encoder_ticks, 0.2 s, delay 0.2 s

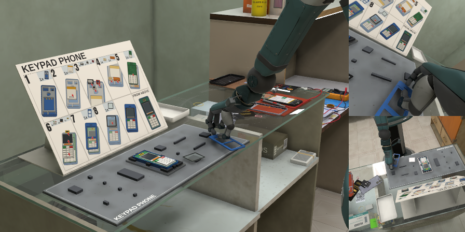R joints 21 23 128 -11 12, 536 -157 18, 11 9 -99, 86 -51 5, 6, tips 18 31 107, 18 61 108, 7 44 68. Torso joints 675. Camera 74 1033 534, 43 -84 -33, -89 -45 -1
2284,2307,3504,1920,2187,6,18,31,107,18,61,108,7,44,68,675

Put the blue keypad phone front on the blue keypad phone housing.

2282,2294,3501,1937,2189,4,18,31,105,19,57,107,7,44,69,675
